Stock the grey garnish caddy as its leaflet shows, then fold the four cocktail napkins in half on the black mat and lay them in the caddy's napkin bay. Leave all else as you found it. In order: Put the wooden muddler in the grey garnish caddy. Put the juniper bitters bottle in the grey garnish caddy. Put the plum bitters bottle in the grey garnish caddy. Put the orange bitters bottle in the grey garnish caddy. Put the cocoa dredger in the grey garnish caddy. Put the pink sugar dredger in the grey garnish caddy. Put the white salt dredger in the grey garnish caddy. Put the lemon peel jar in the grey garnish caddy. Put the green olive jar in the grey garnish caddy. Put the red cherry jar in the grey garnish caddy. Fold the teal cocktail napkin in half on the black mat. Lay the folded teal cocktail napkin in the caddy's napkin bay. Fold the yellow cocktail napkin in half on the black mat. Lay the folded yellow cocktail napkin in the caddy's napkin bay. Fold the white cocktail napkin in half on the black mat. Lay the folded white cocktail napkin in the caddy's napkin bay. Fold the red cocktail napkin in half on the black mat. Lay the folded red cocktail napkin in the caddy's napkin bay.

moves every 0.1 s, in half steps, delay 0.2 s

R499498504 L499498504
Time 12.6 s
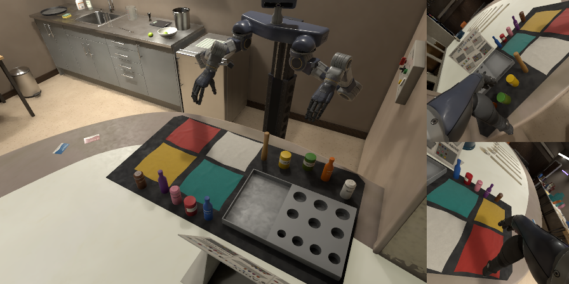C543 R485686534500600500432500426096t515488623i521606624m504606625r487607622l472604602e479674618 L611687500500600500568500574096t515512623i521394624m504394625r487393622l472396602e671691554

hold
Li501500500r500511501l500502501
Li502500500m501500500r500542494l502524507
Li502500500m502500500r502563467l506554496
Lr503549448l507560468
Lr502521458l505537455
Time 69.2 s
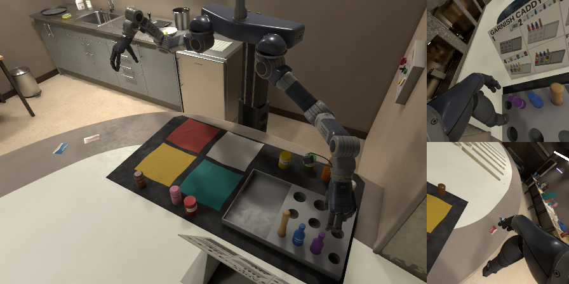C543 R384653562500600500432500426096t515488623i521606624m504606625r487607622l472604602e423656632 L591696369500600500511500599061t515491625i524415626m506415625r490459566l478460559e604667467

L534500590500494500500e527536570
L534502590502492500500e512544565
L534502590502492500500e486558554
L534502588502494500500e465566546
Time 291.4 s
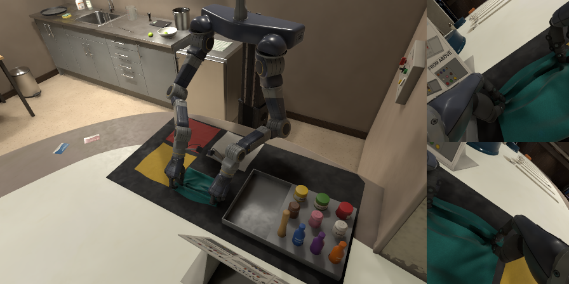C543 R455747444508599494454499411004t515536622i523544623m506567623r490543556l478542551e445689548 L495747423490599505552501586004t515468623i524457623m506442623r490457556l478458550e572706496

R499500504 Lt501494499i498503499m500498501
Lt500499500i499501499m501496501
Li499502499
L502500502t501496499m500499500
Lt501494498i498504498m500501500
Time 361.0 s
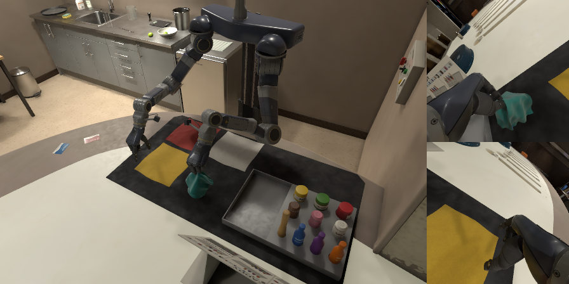C543 R405731480511599494453499412058t515497625i515597626m507543574r490540566l478539560e433694581 L477712431499600499549501587000t514461625i516448626m506455562r490457556l478458551e557699477

L505508507
hold
hold
hold
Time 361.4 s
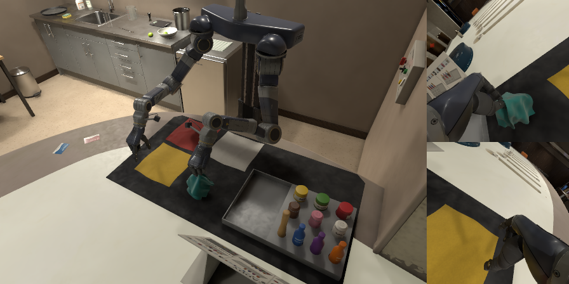C543 R405731480511599494453499412058t515497625i515597626m507543574r490540566l478539560e433694581 L478715432499600499549501587000t514461625i516448626m506455562r490457556l478458551e558700479

L511500518
L516502532
L508504514
L493504484
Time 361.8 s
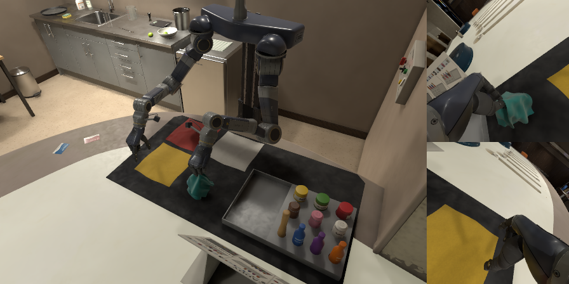C543 R405731480511599494453499412058t515497625i515597626m507543574r490540566l478539560e433694581 L479715434499600499549501587000t514461625i516448626m506455562r490457556l478458551e559702482

L486504469
L485506473
L500504500
L517502528
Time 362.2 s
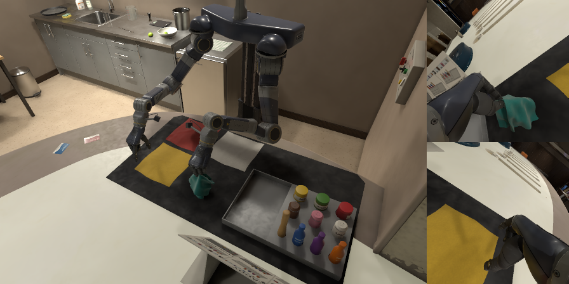C543 R405731480511599493453499412058t515497625i515597626m507543574r490540566l478539560e433694581 L478716432499600499549501587000t514461625i516448626m506455562r490457556l478458551e557701480

L524502543e517518530
L523502541e515514527
L508504512e505504507
L491506482e493492482
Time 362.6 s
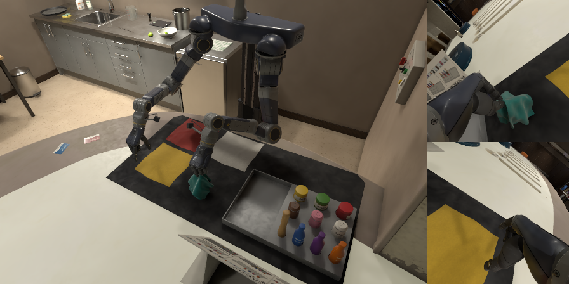C543 R405731480511599494453499412058t515497625i515597626m507543574r490540566l478539560e433694581 L480717435499600499549501587000t514461625i516448626m506455562r490457556l478458551e559703483

L482506468e489486471
L485504473e490488476
L500502500
L517502530
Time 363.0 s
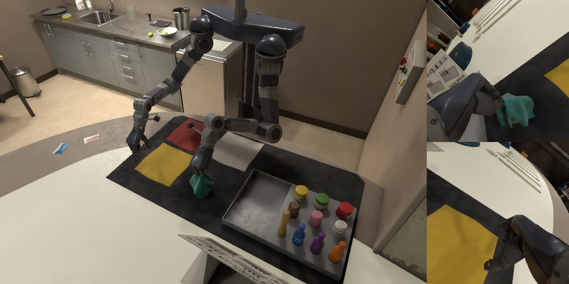C543 R405731480511599494453499412058t515497625i515597626m507543574r490540566l478539560e433694581 L479719434499600499549501587000t514461625i516448626m506455562r490457556l478458551e559702482

L526502544
L523502539
L506504511
L489506484
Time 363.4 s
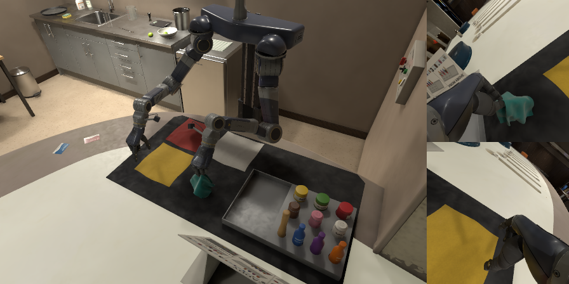C543 R405731480511599494453499412058t515497625i515597626m507543574r490540566l478539560e433694581 L481719437499600499549502587000t514461625i516448626m506455562r490457556l478458551e560704486

L484506468
L487504473
L502502500
L515502527
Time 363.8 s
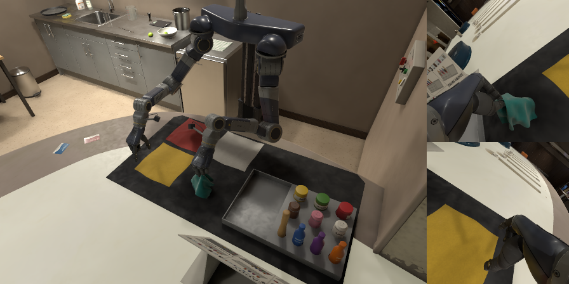C543 R405731480511599494453499412058t515497625i515597626m507543574r490540566l478539560e433694581 L479721435499600499549501587000t514461625i516448626m506455562r490457556l478458551e559703484

L516500525
hold
L502500502
hold
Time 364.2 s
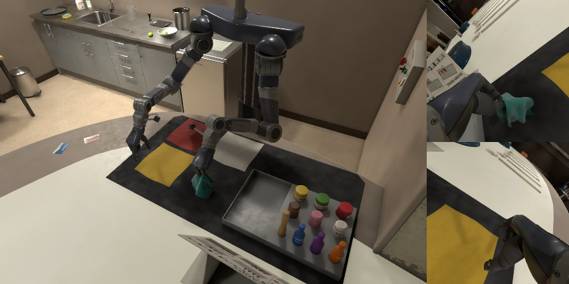C543 R405731480511599494453499412058t515497625i515597626m507543574r490540566l478539560e433694581 L481721437499600499549502587000t514461625i516448626m506455562r490457556l478458551e560705488

hold
hold
hold
hold
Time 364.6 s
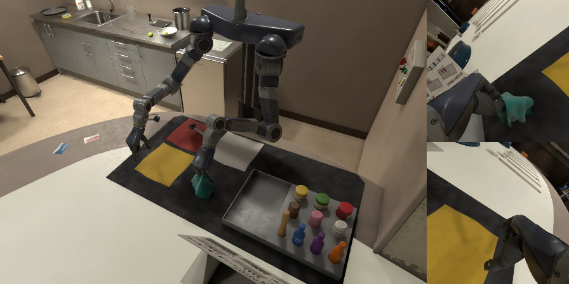C543 R405731480511599494453499412058t515497625i515597626m507543574r490540566l478539560e433694581 L481722437499600499549501587000t514461625i516448626m506455562r490457556l478458551e560705488

hold
hold
hold
hold
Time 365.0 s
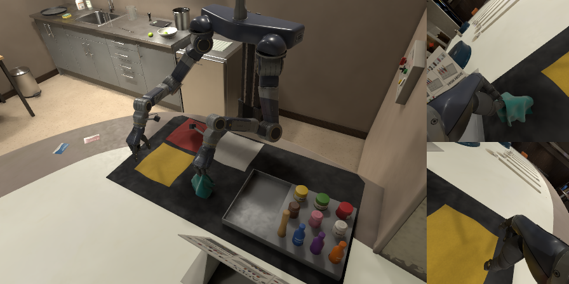C543 R405731480511599494453499412058t515497625i515597626m507543574r490540566l478539560e433694581 L481721438499600499549501587000t514461625i516448626m506455562r490457556l478458551e560705488

L505488505
L509476508
L510462510e501490482
L514454515e500488478
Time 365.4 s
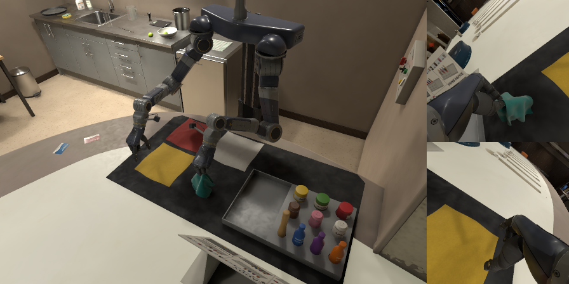C543 R405731480511599494453499412058t515497625i515597626m507543574r490540566l478539560e433694581 L482719438499600499549502587000t514461625i516448626m506455562r490457556l478458551e560705488

L520456522502500498500e499492482
L525464531505500497500
L528476538507500495500
L528486544509500494500
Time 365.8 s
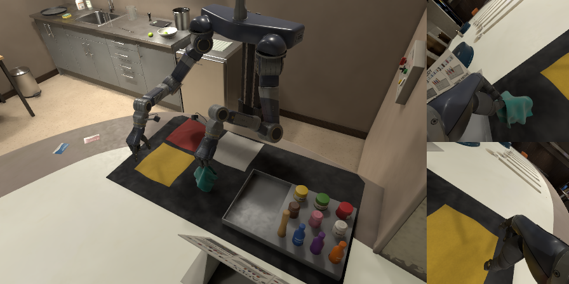C543 R405731480511599494453499412058t515497625i515597626m507543574r490540566l478539560e433694581 L485710443500600500549500587000t514461625i516448626m506455562r490457556l478458551e560703485

L530492546509500494500
L529494542511500494500
L521502530512500492500
L512510514514500492500
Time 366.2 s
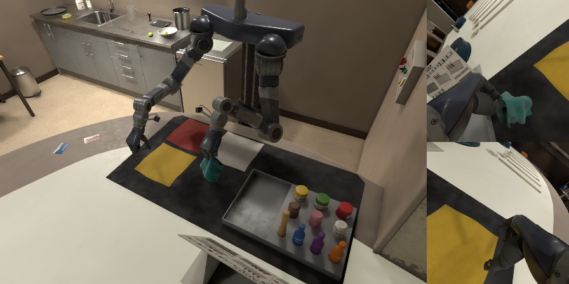C543 R405731480511599494453499412058t515497625i515597626m507543574r490540566l478539560e433694581 L491708451503600506549493587000t514461625i516448626m506455562r490457556l478458551e561704487

L501518496514500492500
L491522484512500492500
L488524479509500494500
L490522478509500496500
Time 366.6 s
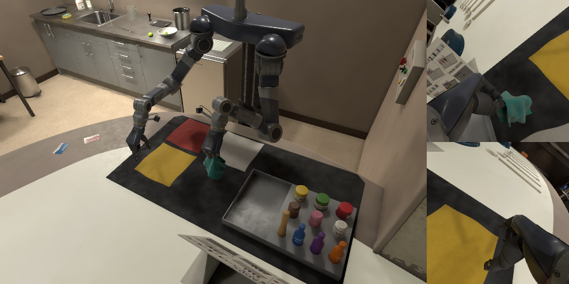C543 R405731480511599494453499412058t515497625i515597626m507543574r490540566l478539560e433694581 L492712452510598517548481586000t514461625i516448626m506455562r490457556l478458551e559703485

L490522480
L488520477
L490520478
L490520478
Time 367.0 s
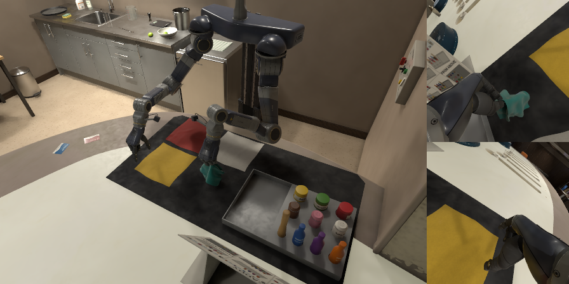C543 R405731480511599494453499412058t515497625i515597626m507543574r490540566l478539560e433694581 L489717447512597521547476585000t514461625i516448626m506455562r490457556l478458551e558702482

L488522479
L488520479e498492487
L488520477
L488520477
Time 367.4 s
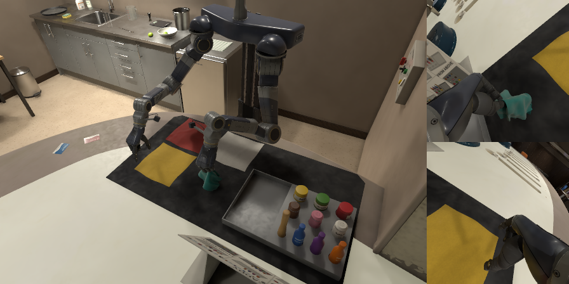C543 R405731480511599494453499412058t515497625i515597626m507543574r490540566l478539560e433694581 L487721443512597521547476585000t514461625i516448626m506455562r490457556l478458551e558702481

L488520479
L490520478
L490520478
L490522480
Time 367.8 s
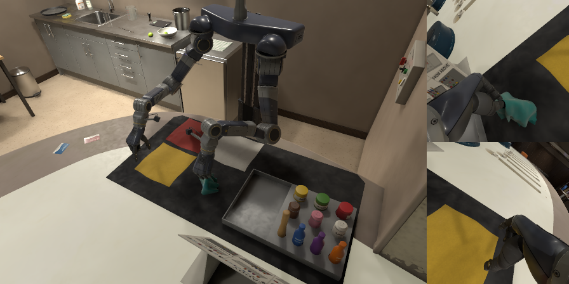C543 R405731480511599494453499412058t515497625i515597626m507543574r490540566l478539560e433694581 L484726437512597521547476585000t514461625i516448626m506455562r490457556l478458551e556700478

L490522480
L490522480
L490522480
L490522480
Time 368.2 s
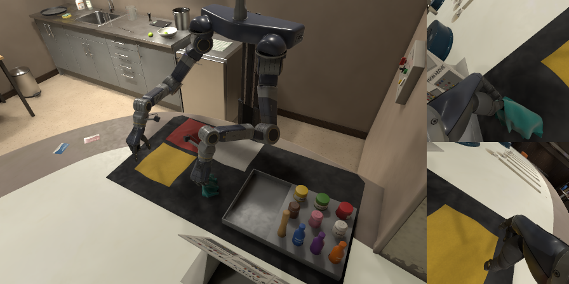C543 R405731480511599494453499412058t515497625i515597626m507543574r490540566l478539560e433694581 L481732432512597521547476585000t514461625i516448626m506455562r490457556l478458551e555699477

L489522482
L489524482
L490522480
L490520480
